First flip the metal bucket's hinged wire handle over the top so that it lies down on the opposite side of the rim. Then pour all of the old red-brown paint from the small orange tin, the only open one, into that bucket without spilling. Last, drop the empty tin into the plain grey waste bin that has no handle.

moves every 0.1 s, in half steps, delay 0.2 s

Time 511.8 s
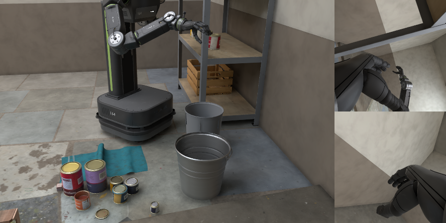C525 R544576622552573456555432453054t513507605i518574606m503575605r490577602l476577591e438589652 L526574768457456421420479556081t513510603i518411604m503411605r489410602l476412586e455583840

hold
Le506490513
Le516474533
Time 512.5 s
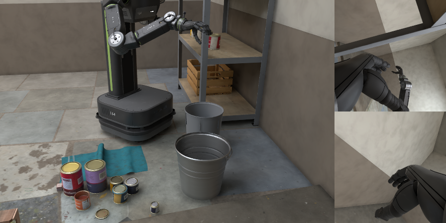C525 R545576622553573456555431453059t513503605i518575606m503575605r490577602l476577591e438589652 L526574768457456421420479556081t513510603i518411604m503411605r489410602l476412586e458579844

hold
hold
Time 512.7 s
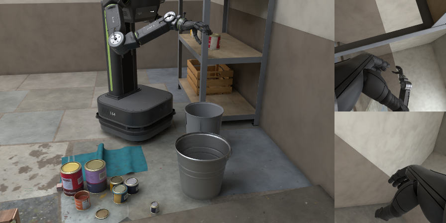C525 R545576623553573456555431453059t513503605i518575606m503575605r490577602l476577591e438589652 L526574768457456421420479556081t513510603i518411604m503411605r489410602l476412586e460577847

R497504501 L497504501
R497518501e500516500 L497518501e500518500
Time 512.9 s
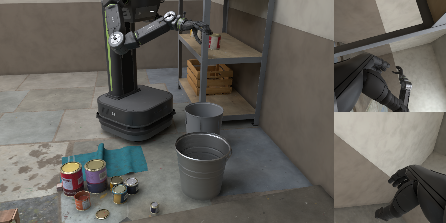C525 R545576622553573456555431453059t513503605i518575606m503575605r490577602l476577591e438589652 L526574768457456421420479556081t513510603i518411604m503411605r489410602l476412586e460577847

R497534501e501534498 L497534501e500536500
R500548500e501548498 L500548500e500550500
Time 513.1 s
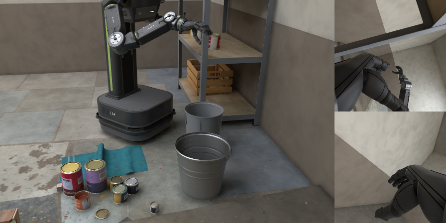C525 R544577623553573456555431453059t513503605i518575606m503575605r490577602l476577591e438589652 L526575768457456421420479556081t513510603i518411604m503411605r489410602l476412586e460577847

R500548500e503550499 L500548500e500550500
R500540500e503544499 L500540500e500542500
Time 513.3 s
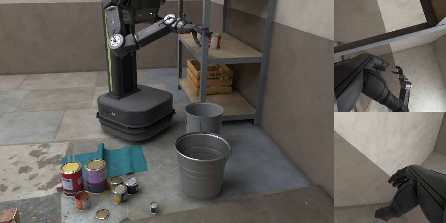C525 R544581623553573456555431453059t513503605i518575606m503575605r490577602l476577591e438592652 L526579768457456421420479556081t513510603i518411604m503411605r489410602l476412586e460579847

R497522501e503526499 L497522501e499526502
L497508501
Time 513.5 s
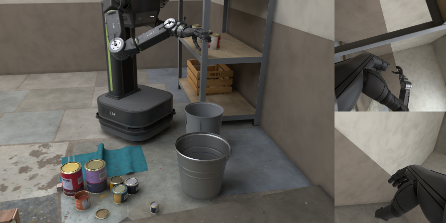C525 R545585622553573456555431453059t513503605i518575606m503575605r490577602l476577591e438596652 L526583768457456421420479556081t513510603i518411604m503411605r489410602l476412586e460584847

hold
hold
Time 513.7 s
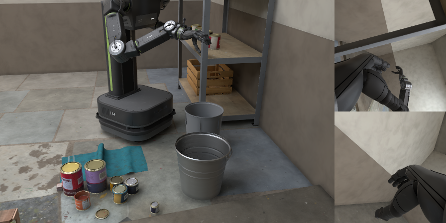C525 R545587622553573456555431453059t513503605i518575606m503575605r490576602l476577591e438599652 L526585768457456421420479556081t513510603i518411604m503411605r489410602l476412586e460587847

hold
R500500500
R500504500 L500506500
R499510502e502512501 L500512500e500512500
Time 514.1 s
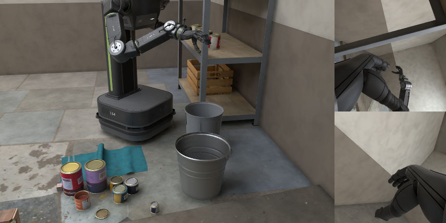C525 R544587623553573456555431453059t513503605i518575606m503575605r490576602l476577591e438600652 L526585768457456421420479556081t513510603i518411604m503411605r489410602l476412586e460588847

R497520501e500522500 L498520499e500522500
R497528501e501530498 L497526501e499530502
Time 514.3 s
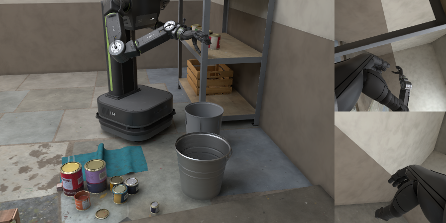C525 R545587622553573456555431453059t513503605i518575606m503575605r490576602l476577591e438600652 L526585768457456421420479556081t513510603i518411604m503411605r489410602l476412586e460588847

R498534499e501536498 L497534501e499536502
R500540500e502542501 L499542502e500542500
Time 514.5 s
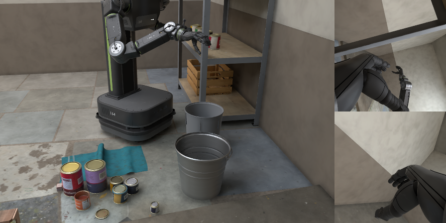C525 R544589623553573456555431453059t513503605i518575606m503575605r490576602l476577591e438602652 L526587768457456421420479556081t513510603i518411604m503411605r489410602l476412586e460589847

R500548500e501548503 L500548500e501548498
R499554502e499550504 L500554500e501552498
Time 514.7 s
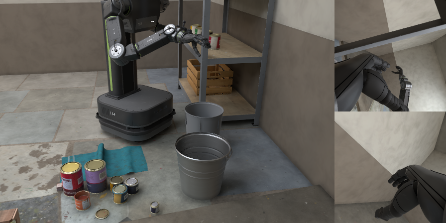C525 R544592623553573456555431453059t513503605i518575606m503575605r490576602l476577591e438605652 L526590768457456421420479556081t513510603i518411604m503411605r489410602l476412586e460593847

R497558501e499552504 L498558499e499552497
R497552501e499550502 L497554501e499550497
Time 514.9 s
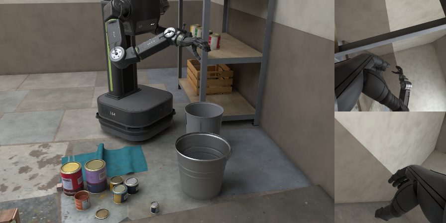C525 R545598622553573456555431453059t513503605i518575606m503575605r490576602l476577591e438611652 L526596768457456421420479556081t513510603i518411604m503411605r489410602l476412586e460599847

R498550499e499550502 L499552502e500550500
R500548500e500548500 L499548502e500548500
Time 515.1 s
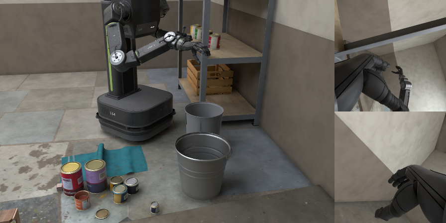C525 R545602623553573456555431453059t513503605i518575606m503575605r490576602l476577591e438614652 L526600768457456421420479556081t513510603i518411604m503411605r489410602l476412586e460602847

R500548500e500548500 L500548500e500548500
R499544502e501546498 L498544499e500546500
